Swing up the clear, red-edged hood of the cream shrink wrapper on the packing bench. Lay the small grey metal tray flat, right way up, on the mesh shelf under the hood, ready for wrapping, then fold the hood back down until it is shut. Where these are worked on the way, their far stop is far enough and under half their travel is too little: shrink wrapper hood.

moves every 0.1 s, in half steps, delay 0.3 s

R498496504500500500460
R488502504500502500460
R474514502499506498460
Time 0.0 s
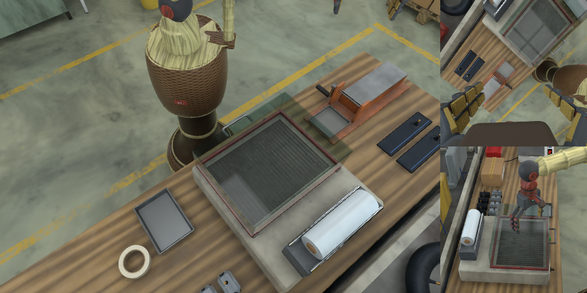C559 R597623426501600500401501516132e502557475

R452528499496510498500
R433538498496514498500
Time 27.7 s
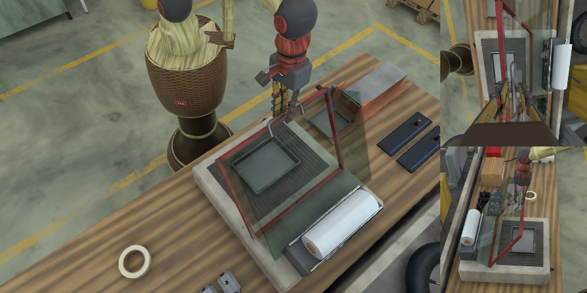C559 R541655368508599490557487419011e481555459

hold
hold
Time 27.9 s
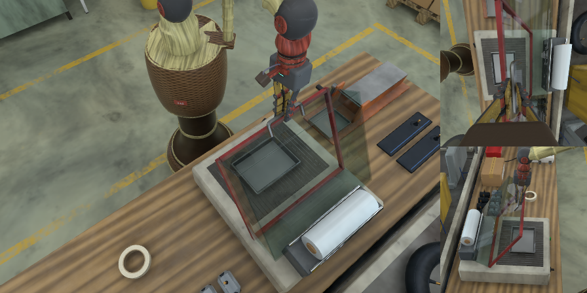C559 R541655368508599490557487419011e481555459

hold
hold
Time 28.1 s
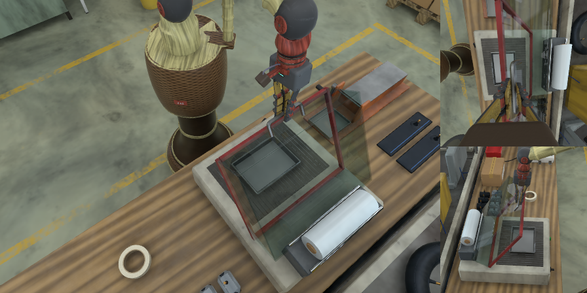C559 R541655368508599490557487419011e481555459

hold
hold
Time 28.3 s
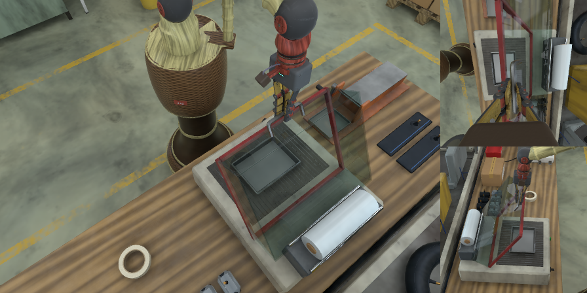C559 R541655368508599490557487419010e481555459

R496494505
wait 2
R490498513
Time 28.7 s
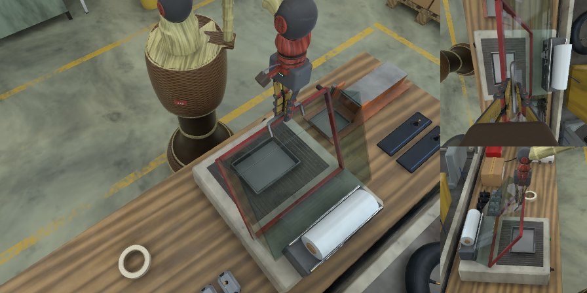C559 R541655368508599490557487419010e481555460

R484504522
R473512538
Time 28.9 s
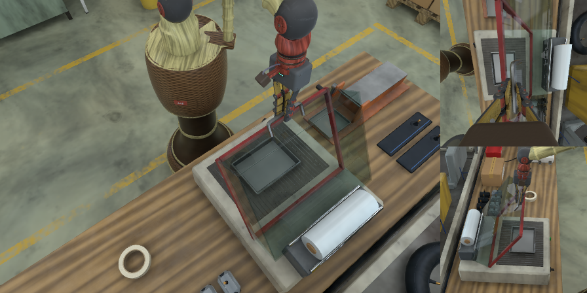C559 R541655368508599490557487419010e480555460

R464522549500500500500
R454532562
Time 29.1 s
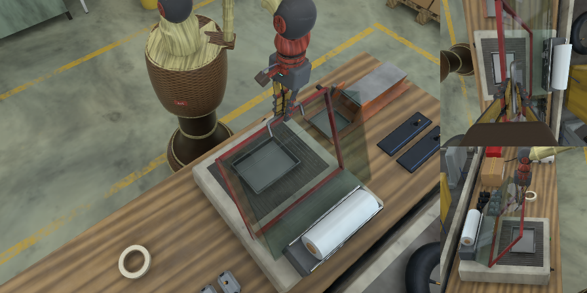C559 R540656369508599489557486419010e479554461

R449542571501500502500
R445550574500500500500
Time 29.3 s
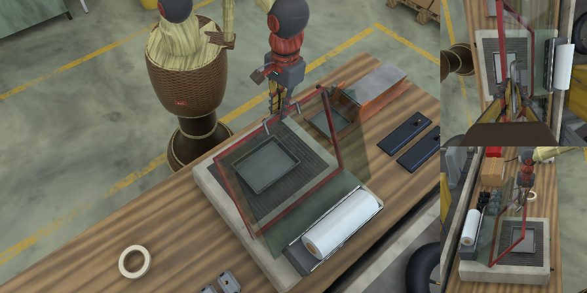C559 R536659374509599488557485419011e477553465

R447554572
R449558568501500502500
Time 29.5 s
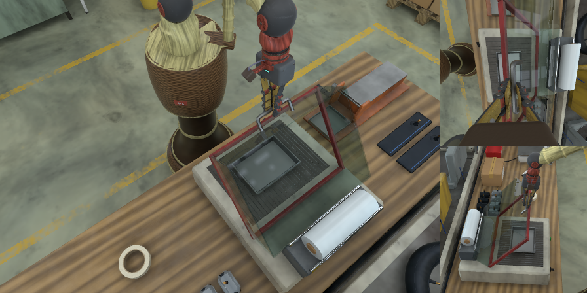C559 R531665381510599487557484420011e474551470

R451560564501500502500e491496512
R453566563501500502500e495498504
